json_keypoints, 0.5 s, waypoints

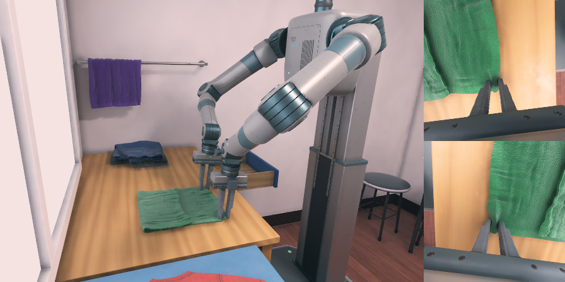R 466 -139 774, 10 0 -99, 99 -1 10, 20. L 465 108 774, 10 0 -99, -99 1 -10, 20. Base. Camera 811 975 1335, -31 -91 -28, -95 31 3
{"right": {"points": [453.6, -139.2, 893.5, 446.1, -138.8, 772.1, 486.2, -139.2, 776.3]}, "left": {"points": [453.0, 108.2, 893.5, 445.6, 108.2, 772.1, 485.2, 107.8, 776.2]}, "base": [0.0, 0.0, 0.000]}

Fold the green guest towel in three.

{"right": {"points": [450.2, -139.2, 890.4, 455.9, -139.0, 769.6, 485.9, -139.4, 774.8]}, "left": {"points": [451.1, 108.5, 889.7, 456.3, 108.1, 768.8, 486.7, 107.8, 774.1]}, "base": [0.0, 0.1, 0.000]}
